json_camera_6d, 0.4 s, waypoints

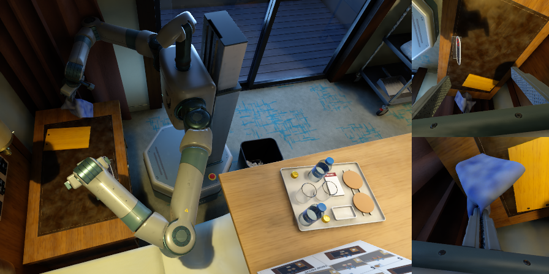R -715 -202 1413, -46 37 81, -31 78 -54, 4. L -463 144 1046, -41 15 90, -74 53 -42, 128. Base. Camera 1769, 9 -55 -83
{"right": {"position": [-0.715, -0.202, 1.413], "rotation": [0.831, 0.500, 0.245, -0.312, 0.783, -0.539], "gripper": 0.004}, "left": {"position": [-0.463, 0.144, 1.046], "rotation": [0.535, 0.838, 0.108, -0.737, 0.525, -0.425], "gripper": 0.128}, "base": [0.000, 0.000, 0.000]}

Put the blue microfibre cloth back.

{"right": {"position": [-0.731, -0.164, 1.478], "rotation": [0.828, 0.504, 0.245, -0.311, 0.777, -0.548], "gripper": 0.001}, "left": {"position": [-0.464, 0.144, 1.046], "rotation": [0.534, 0.839, 0.108, -0.737, 0.525, -0.426], "gripper": 0.128}, "base": [0.000, 0.000, 0.000]}
